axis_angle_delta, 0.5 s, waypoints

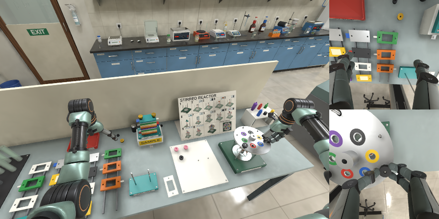R 430 -652 190, 0 0 -100, -2 -100 0, 17, tips 0 -17 145, 12 17 146, -12 17 146. L 603 218 203, 0 0 -100, 0 -100 0, 126, tips 0 75 145, 12 -74 147, -12 -74 147. Base. Head -12 42. Camera 135 -20 795, 72 -16 -67, -21 -98 0

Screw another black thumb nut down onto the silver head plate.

right position: 0.3 -0.2 0.1; rotation: 0.00 0.00 -1.00 68.4; gripper: 0.2; thumb: 0.0 0.5 -0.1; index: 0.0 -0.3 -0.1; middle: 0.0 -0.3 -0.1
left position: 0.0 0.0 0.0
base: 0.0 0.0 0.0
